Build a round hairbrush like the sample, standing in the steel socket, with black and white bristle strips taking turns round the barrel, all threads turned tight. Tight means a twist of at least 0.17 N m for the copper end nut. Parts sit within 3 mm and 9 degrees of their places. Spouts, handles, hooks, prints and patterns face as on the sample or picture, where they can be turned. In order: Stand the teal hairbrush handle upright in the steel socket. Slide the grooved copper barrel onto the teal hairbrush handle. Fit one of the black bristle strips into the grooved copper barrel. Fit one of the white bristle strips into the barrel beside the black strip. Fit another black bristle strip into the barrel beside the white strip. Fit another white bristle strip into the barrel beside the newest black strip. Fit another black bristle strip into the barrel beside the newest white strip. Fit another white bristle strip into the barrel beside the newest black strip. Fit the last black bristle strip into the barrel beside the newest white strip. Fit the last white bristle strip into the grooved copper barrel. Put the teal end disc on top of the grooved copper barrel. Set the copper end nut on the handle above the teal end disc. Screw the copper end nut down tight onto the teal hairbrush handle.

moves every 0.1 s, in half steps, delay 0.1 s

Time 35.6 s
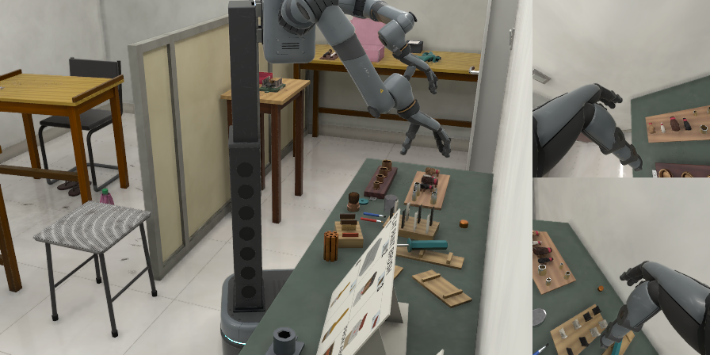C522 R619647661500600500600500503096t517487622i529606624m506607625r482607621e536535643 L636627759499600500400499498096t517513622i529394624m506393625r482393621e599564847

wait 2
Rr501490501
Rr504458495
Rr505437468
Rr504448448
Rr501476454
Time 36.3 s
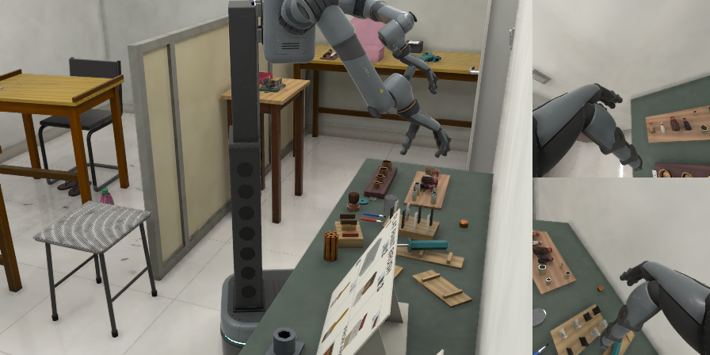C522 R619647661500600500600500503096t517487622i529606624m506607625r487552604e536535643 L636627759499600500400499498096t517513622i529394624m506393625r482393621e599564847

Rr500496476
Rr500500492
hold
R499502504498498499500t500506502i499494501m500494500 L497496510
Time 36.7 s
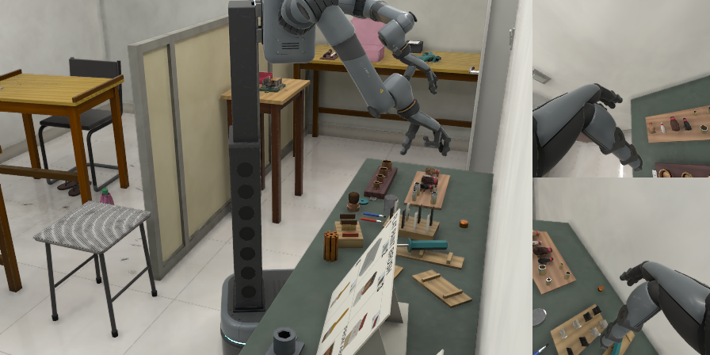C522 R619647661500600500600500503096t517487622i529606624m506607625r487540568e536535643 L636627759499600500400499498096t517513622i529394624m506393625r482393621e599564847

R496504507495496503500t500511502i499489501m500488500 L496492522498502499500
R495508511490490505500t500512502i499489501m500488500 L495486538496504501500
R495512517488484507500t500512500i499488500m500488500 L492480554496504501500
R497514518487482509500t500510500i499488500m500488500 L489474570496506501500
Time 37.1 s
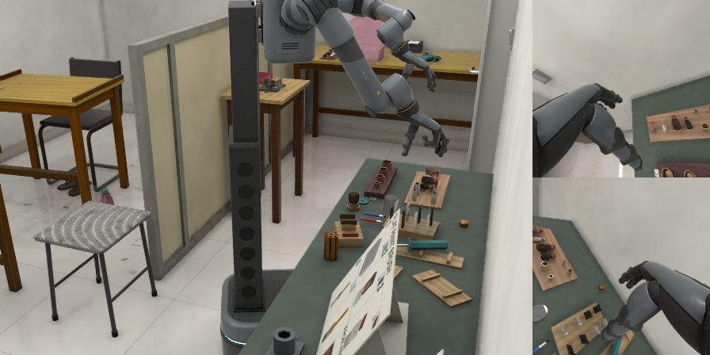C522 R618648663497600495600503508080t517498624i528594625m506595625r487540567e535538642 L635625765499600498400499500096t517513622i529394623m506393625r482393621e596561856

R498512512487482509500t500509500i499489500m500488500 L486470581494506500500
R502512507486480510500t500511500i499489500m500488500 L486466588494508500500
R507514504486474510500t500510500i499489500m500488500 L485468590493508502500
R510514501488468511500t500509500i500495500m500495500 L485466590493508502500
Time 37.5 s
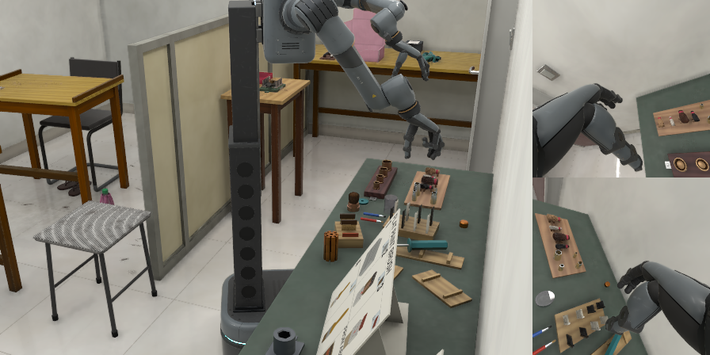C522 R618651665491598485597512522053t517511624i527580625m506580625r487540567e536544641 L633618783499600494400499505096t517513622i529394623m506393625r482393621e582554875

R511514493488466511500t500502500i500499500 L485466590493508502500
R512512487489466509500t500508499i500494499m500495499r500500498 L485466590493506502500
R512510483491466510500t500500499i500498500m500497500r500500499 L485468590494506500500
R511510478493464508500t500505499i500497499m500497499 L488468582494506500500
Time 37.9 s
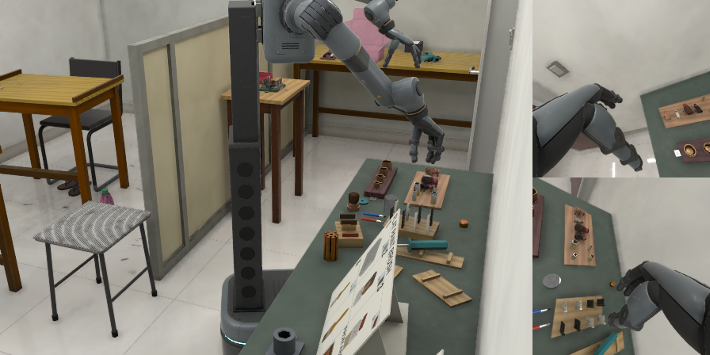C522 R621654663489596474587522544039t517519624i526573624m506574624r487540566e540548641 L630610802498599488401499510096t517513622i529394623m506393625r482393621e561543889

R510512474494464506500t499500500i500501500m500501500r500500501 L489474570494506500500
R509512471494464505500t500501500i500501500 L494480555496504501500
R508514467495462503500 L496484541498504501500
R505516462497462503500 L497492524
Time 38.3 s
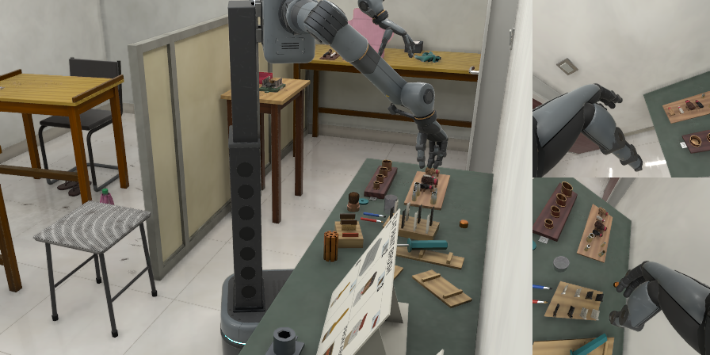C522 R623657657492594468570528565037t517520623i526574624m506574624r487540567e543550641 L627605816497599484401500514096t517513622i529394623m506393625r482393621e546536893

R502518459498464501500 L499498510
R499518456496464499500
R497520455496462499500
R491526453494464498500
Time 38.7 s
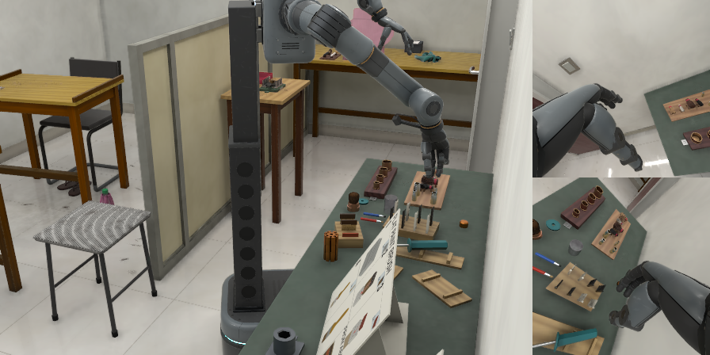C522 R623660649500594465552530580038t517520623i526574624m506574624r487540567e544552641 L627604819497599484401499515096t517513622i529394623m506393625r482393621e544535893

R488530450492464498500
R482534449493464496500
R478540447492464493500
R472546448490466493500
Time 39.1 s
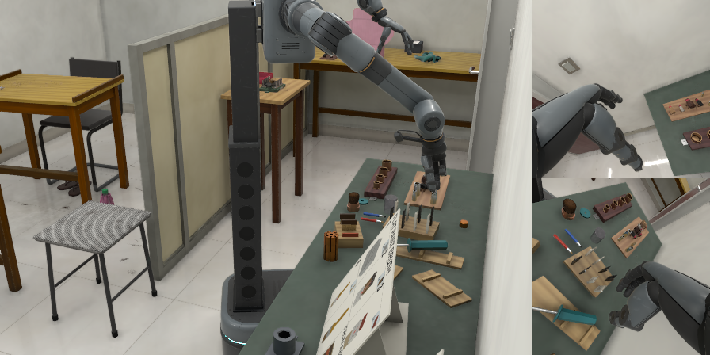C522 R620668636514592463526533591038t517520623i526574624m506574624r487540567e544558641 L627604818497599484401499515096t517513622i529394623m506393625r482393621e544535893

R466552446488466492500
R465558450486468490500
R469560457488474490500
R478552470492482493500
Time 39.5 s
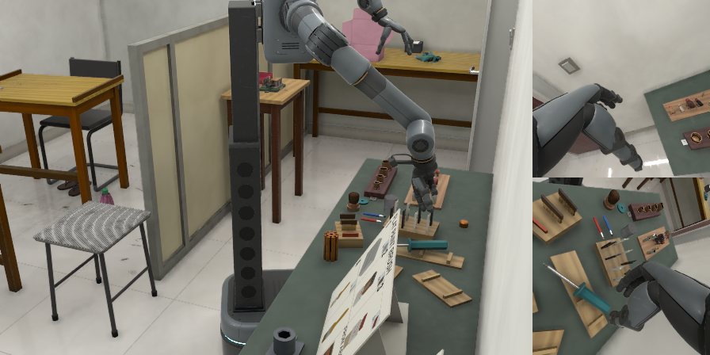C522 R614680625529587460506540592038t517520623i526574624m506574624r487540567e542567642 L627604818497599484401499515096t517513622i529394623m506393625r482393621e544535893

R491538487
R499522498
hold
hold
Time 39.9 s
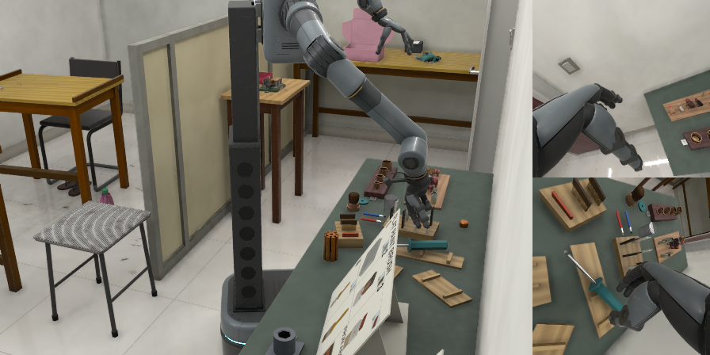C522 R612687622534585460502542591038t517520623i526574624m506574624r487540567e542571643 L627604818497599484401499515096t517513622i529394623m506393625r482393621e544535893

hold
hold
R500500500
hold
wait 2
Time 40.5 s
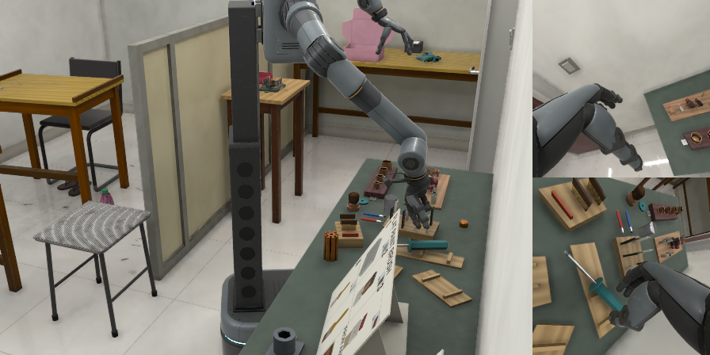C522 R612687622533585460502542591038t517520623i526574624m506574624r487540567e542571643 L627604818497599484401499515096t517513622i529394623m506393625r482393621e544535893

R502510501502500501500
R502522501508498500500
R504540501515498500500
R504554501517498499500
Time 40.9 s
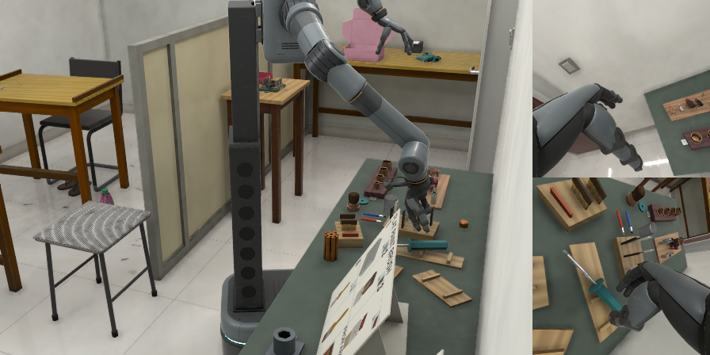C522 R613692623534588465501536593038t517520623i526574624m506574624r487540567e544578645 L627604818497599484401499515096t517513622i529394623m506393625r482393621e544535893

R501556502513500500500
R499546502
R499532502
R499520502
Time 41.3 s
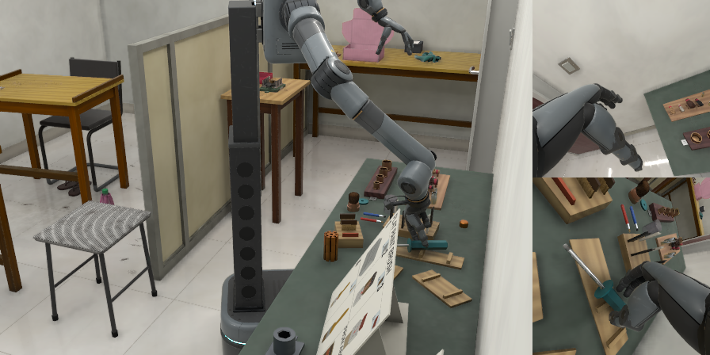C522 R613703623534589471501531595038t517520623i526574624m506574624r487540567e548590651 L627604818497599484401499515096t517513622i529394623m506393625r482393621e544535893

R500510500
hold
hold
hold
Rt500504500i500496500m500496500
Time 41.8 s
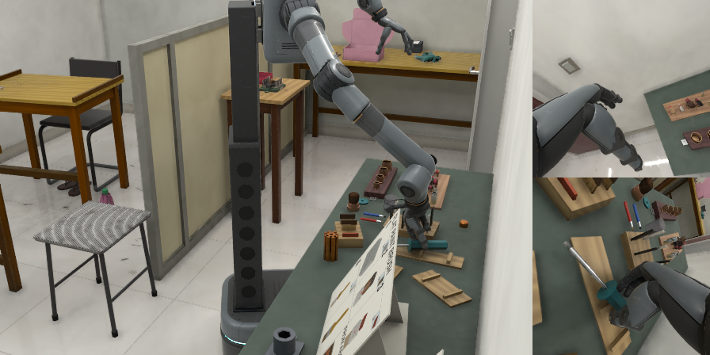C522 R613704623534589470501531595038t517520623i526574624m506574624r487540567e549591652 L627604818497599484401499515096t517513622i529394623m506393625r482393621e544535893

hold
Rt500504500i500496500m500496500
Rt500503500i500496500m500496500
Rt500503500i500496500m500496500
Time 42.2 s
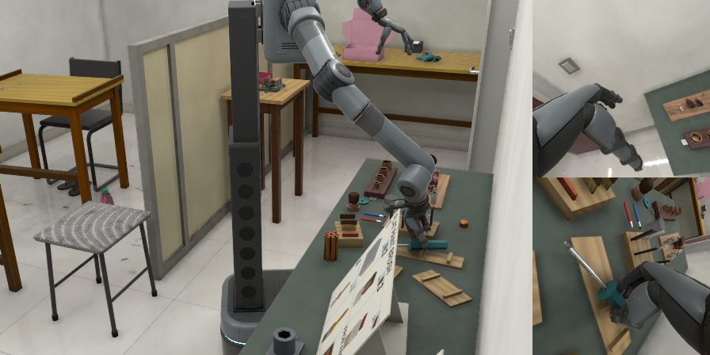C522 R613704623534589470501531595030t517524623i526570624m506570624r487540567e549591652 L627604818497599484401499515096t517513622i529394623m506393625r482393621e544535893

Rt500503500i500496500m500496500
Rt500503500i500496500m500496500
Rt500504500i500496500m500496500
Rt500499500i500496500m500501500
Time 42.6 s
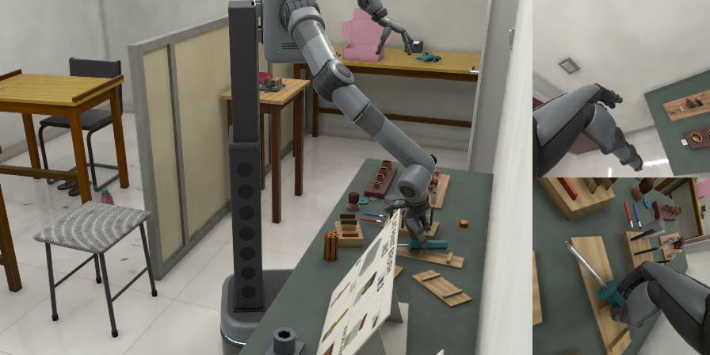C522 R613704623534589470501531595023t517526623i525565625m506566624r487540567e549591652 L627604818497599484401499515096t517513622i529394623m506393625r482393621e544535893

Rt500501500i500499500m500499500
Rt501510497i500496498m500495498r500500499
Rt502521494i499492497m500490496r500500497
Rt502526491i499488496m500488495
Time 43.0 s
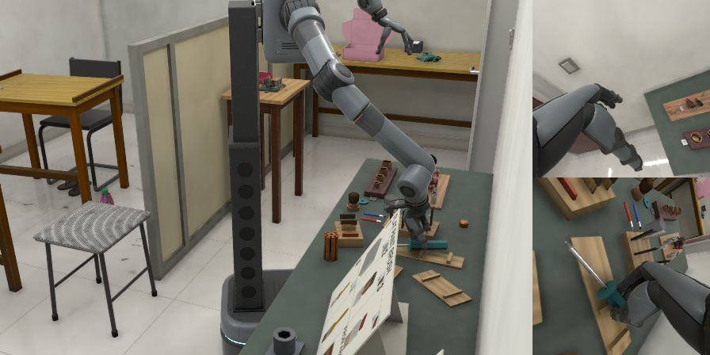C522 R613704623534589470501531595020t517528623i525563624m506564624r487540566e549591652 L627604818497599484401499515096t517513622i529394623m506393625r482393621e544535893

Rr500500497
Rt502524492r500500497
Ri499488496r500500497
Rr500500497
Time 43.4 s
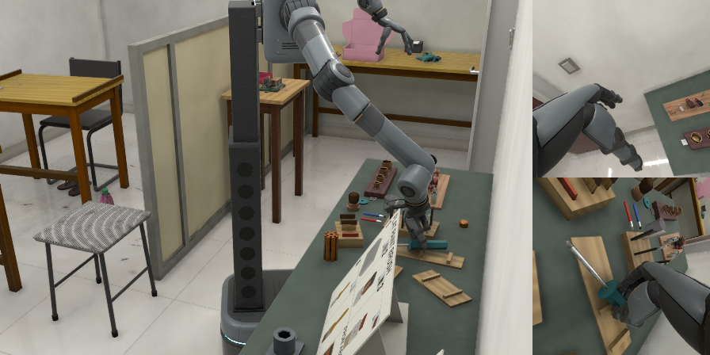C522 R613704623534589470501531595019t517529623i525563624m506564624r487540562e549591652 L627604818497599484401499515096t517513622i529394623m506393625r482393621e544535893

Rr500500497
hold
R500496500r500501498
R500490500
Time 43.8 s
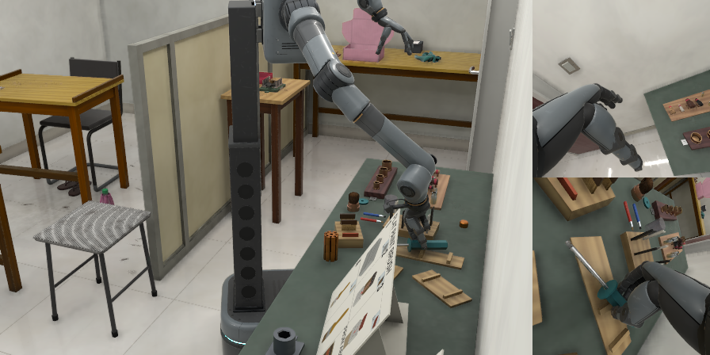C522 R613704623534589470501531595018t517529623i525563624m506564624r487540559e549591652 L627604818497599484401499515096t517513622i529394623m506393625r482393621e544535893

R498480499
R498472499r500501499e491470481
R500456500
R500436500
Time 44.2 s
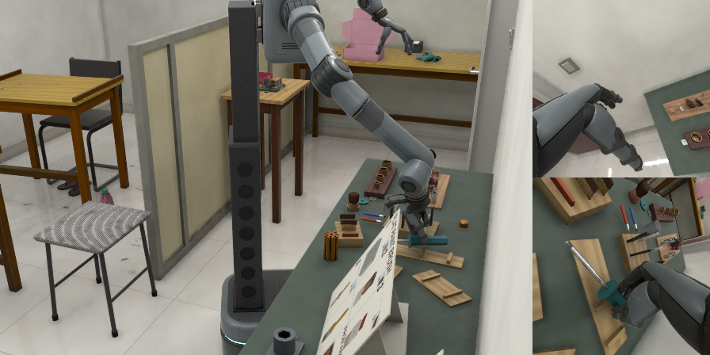C522 R613697623534589470501531595018t517529623i525563624m506564624r487542557e547584648 L627604818497599484401499515096t517513622i529394623m506393625r482393621e544535893

R498424501t503524492r500501499
R499424502
R500436500
R500456500
